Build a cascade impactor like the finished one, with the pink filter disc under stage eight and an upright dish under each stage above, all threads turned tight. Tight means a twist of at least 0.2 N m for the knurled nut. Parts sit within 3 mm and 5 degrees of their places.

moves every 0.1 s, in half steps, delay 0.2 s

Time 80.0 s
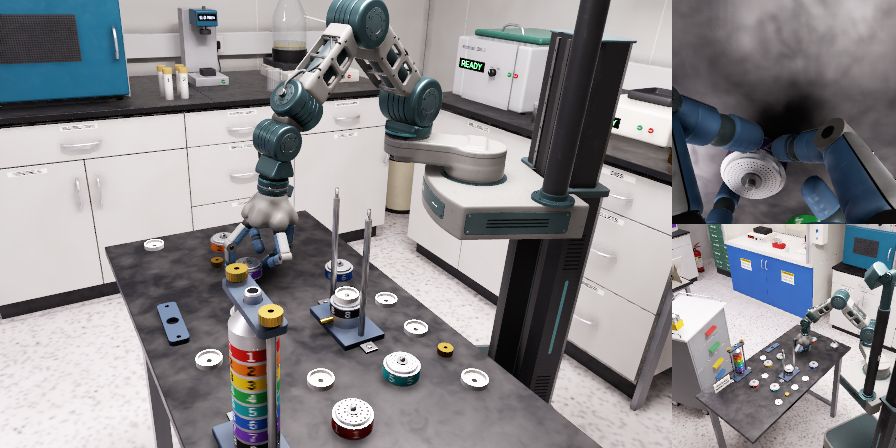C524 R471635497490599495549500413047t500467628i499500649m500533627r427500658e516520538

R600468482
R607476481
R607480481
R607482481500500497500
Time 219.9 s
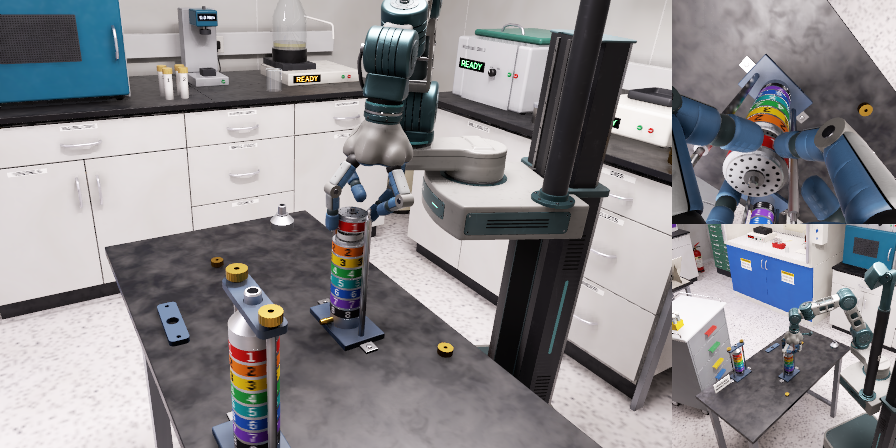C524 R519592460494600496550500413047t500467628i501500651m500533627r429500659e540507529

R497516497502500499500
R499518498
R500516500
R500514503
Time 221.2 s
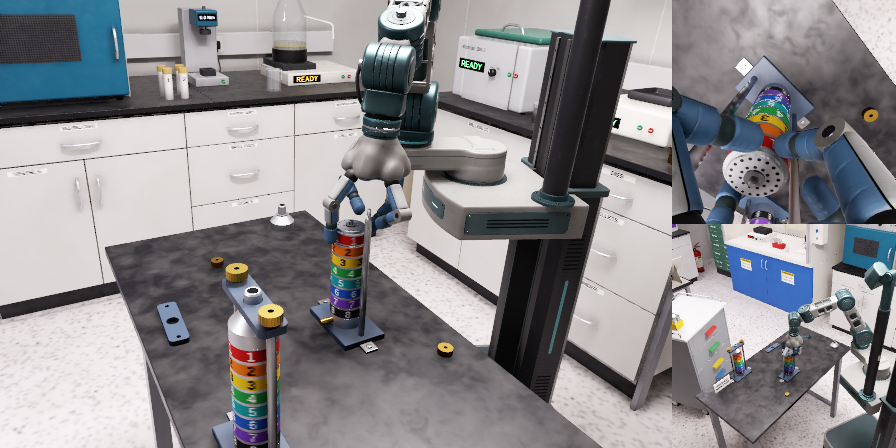C524 R518598459494600497550500413047t500467628i501500651m500533627r429500659e539508527

Ri507500504r494500500
Ri501500502r492500499
Ri498500500r490500498
Rr491500498
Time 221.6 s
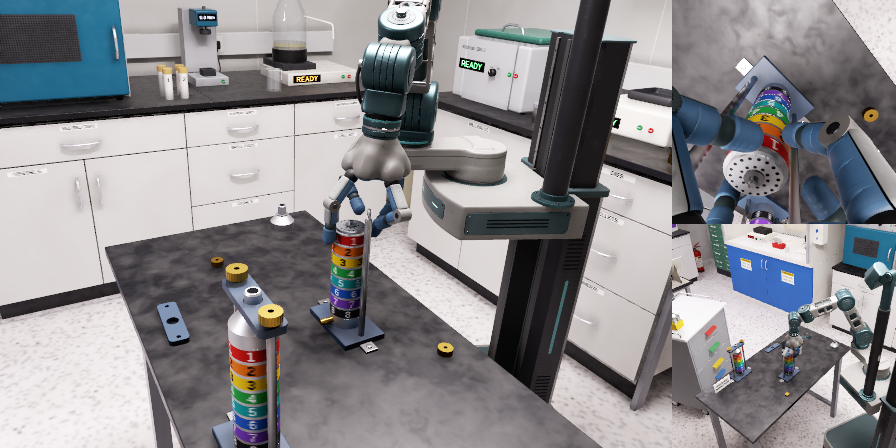C524 R518598459494600497549500413047t500467628i512500658m500533627r424500660e539508527

Ri498500499
Rr496500499
hold
hold
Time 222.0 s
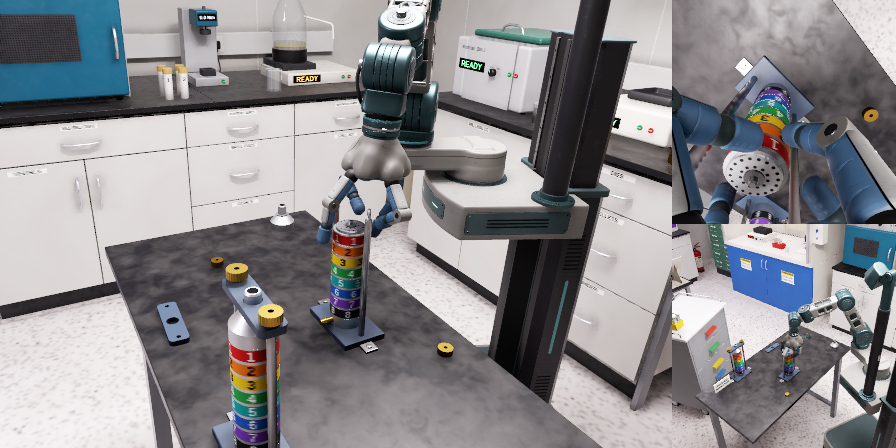C524 R518598459494600497549500413047t500467628i510500658m500533627r414500658e539508527

R500482500
R500464503
R499458511
R494466524
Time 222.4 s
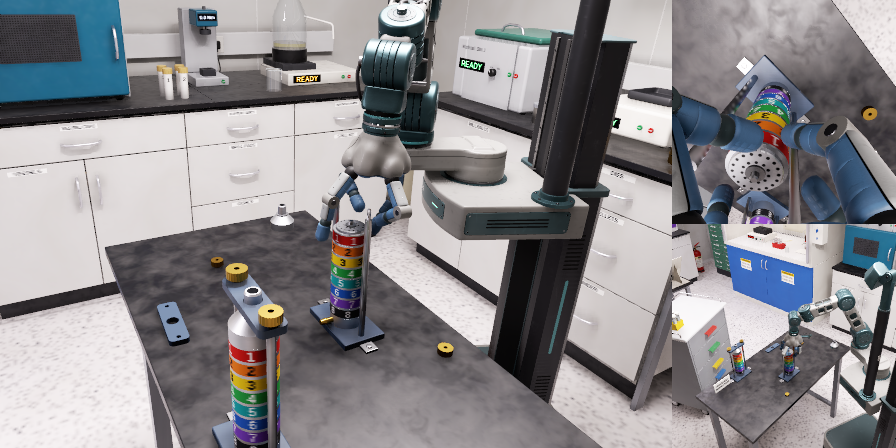C524 R518594459494600496549500413047t500467628i510500658m500533627r413500658e540507528

R484486550
R475508576
R466520594
R465524598
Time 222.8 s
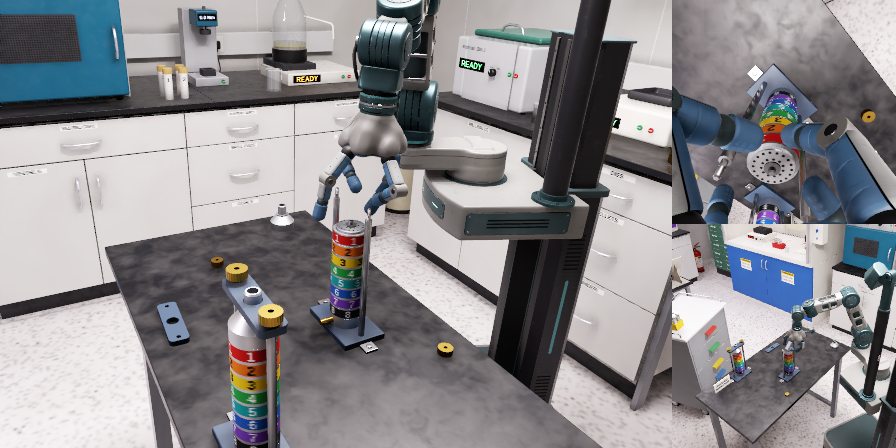C524 R515591469494600496550500413047t500467628i510500658m500533627r413500658e540505537

R464526601498500501500
R466526602
R464524603
R463524602
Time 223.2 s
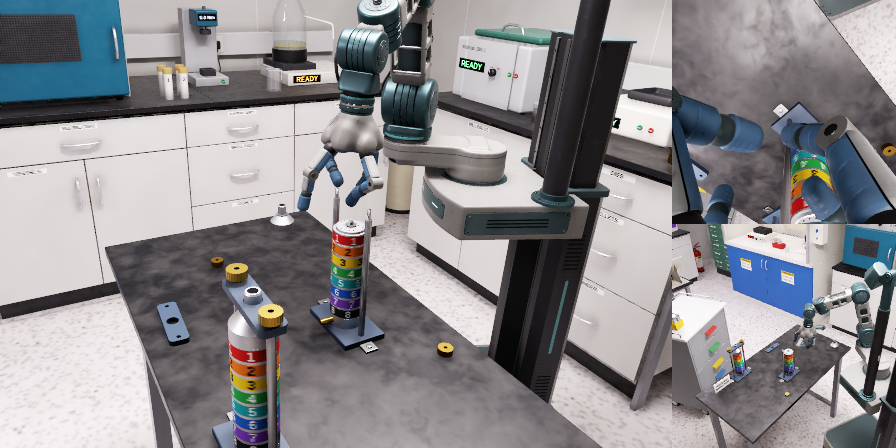C524 R508596491493600495550499413047t500467628i510500658m500533627r413500658e540502553

R463524602501502502500
R464524601
R464524601500500503500
R464526601
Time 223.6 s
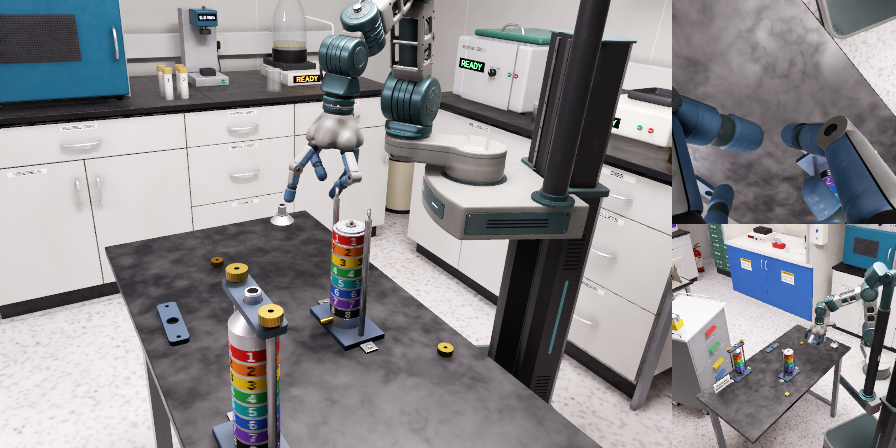C524 R500602513493600495549500413047t500467628i510500658m500533627r413500658e542501566

R464526601
R464524601
R464524601500500503500e501506541
R464524601
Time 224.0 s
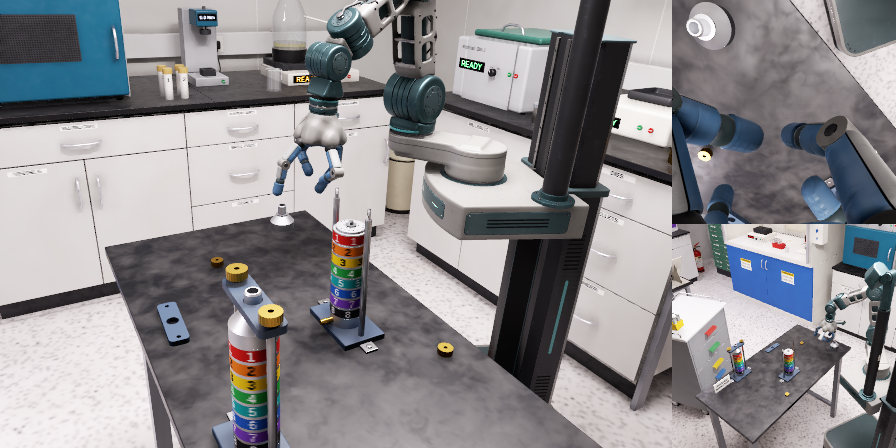C524 R492607534492600495550500413047t500467628i510500658m500533627r413500658e543501575

R466524599
R468522590
R475518570500502503500
R482512550
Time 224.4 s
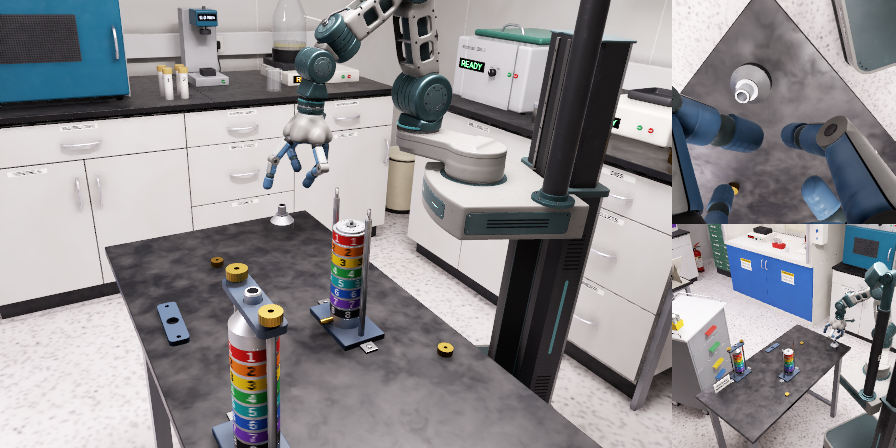C524 R485612555491599495550500413047t500467628i510500658m500533627r413500658e542503582

R491506526
hold
hold
hold
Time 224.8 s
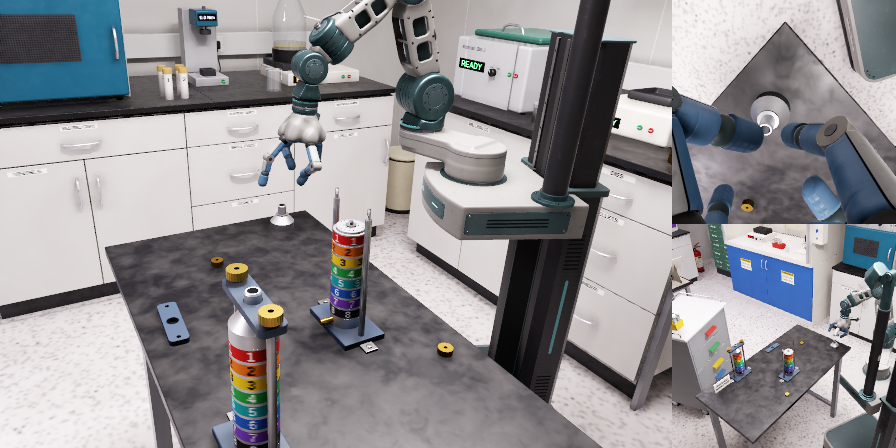C524 R482614562490599494549500413047t500467628i510500658m500533627r413500658e541503584

Ri494500496
hold
hold
hold
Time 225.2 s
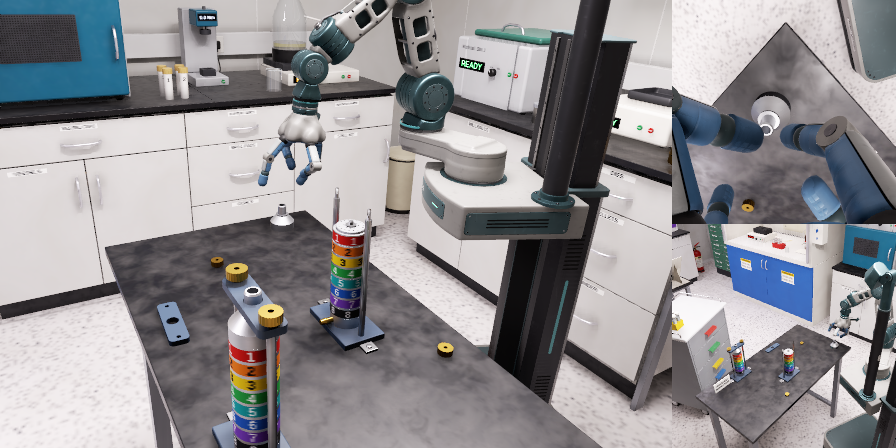C524 R482614562490599494549500413047t500467628i506500655m500533627r413500658e541503584

hold
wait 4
R501522502
R501546502
R500568503
